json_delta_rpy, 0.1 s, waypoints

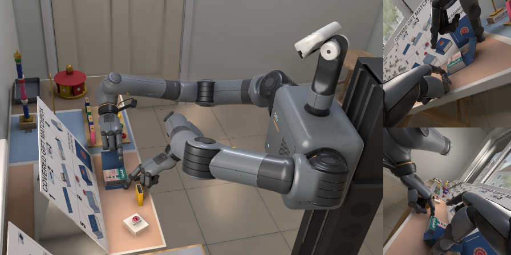R 587 -190 824, -9 46 -88, -3 88 47, 71, tips 17 -13 122, 29 105 124, 6 44 75, -13 40 67. L 495 -125 744, 21 11 -97, -86 -45 -23, 0, tips 35 -77 95, 30 -111 120, 6 -40 65, -13 -38 59. Base. Camera 531 977 1781, -12 -80 -58, -99 9 8

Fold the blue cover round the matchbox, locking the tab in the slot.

{"right": {"position": {"x": -1.9, "y": 9.0, "z": 9.0}, "rotation": {"roll": -0.4, "pitch": -0.3, "yaw": 0.0}, "thumb": {"thumb_x": 0.1, "thumb_y": 0.7, "thumb_z": -0.1}, "index": {"index_x": -0.1, "index_y": -0.8, "index_z": 0.0}, "middle": {"middle_x": 0.0, "middle_y": 0.2, "middle_z": 0.6}, "ring": {"ring_x": 0.0, "ring_y": 0.8, "ring_z": -0.5}}, "left": {"position": {"x": 0.5, "y": 0.1, "z": 0.5}, "rotation": {"roll": 0.0, "pitch": 0.3, "yaw": 0.2}, "thumb": {"thumb_x": 0.1, "thumb_y": 0.2, "thumb_z": 0.1}, "index": {"index_x": -0.4, "index_y": 1.0, "index_z": 0.6}, "middle": {"middle_x": 0.0, "middle_y": 0.0, "middle_z": -0.1}, "ring": {"ring_x": 0.2, "ring_y": 0.4, "ring_z": 0.5}}, "base": {"forward": 0.4, "left": 0.0, "turn_left": 0.0}}
